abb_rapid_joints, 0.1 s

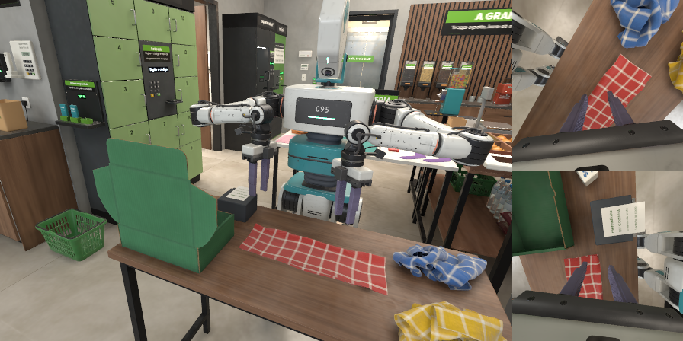R joints 84 41 -80 119 87 -97 2, 391 -142 147, 5 0 -100, -97 26 -4, 50. L joints 82 42 -82 119 83 -95 30, 393 150 124, 4 1 -100, 72 70 4, 48. Torso joints 403. Base. Camera 1186 205 558, -85 -38 -36, -42 91 2
T_ROB_R: MoveAbsJ [84.1,40.8,-79.9,119.0,86.6,-97.0,2.4], vmax, fine, tool0;
T_ROB_R: g_MoveTo 50.4;
T_ROB_L: MoveAbsJ [81.9,41.8,-81.7,119.0,83.4,-95.5,30.3], vmax, fine, tool0;
T_ROB_L: g_MoveTo 47.6;
Set_torso [403.0];
Set_base [0.0,0.0,0.0];

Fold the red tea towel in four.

T_ROB_R: MoveAbsJ [85.4,41.4,-78.8,116.9,88.6,-98.5,1.9], vmax, fine, tool0;
T_ROB_L: MoveAbsJ [82.6,39.0,-80.7,115.5,84.5,-96.7,38.2], vmax, fine, tool0;
T_ROB_L: g_MoveTo 52.6;
Set_base [-0.2,0.0,0.0];
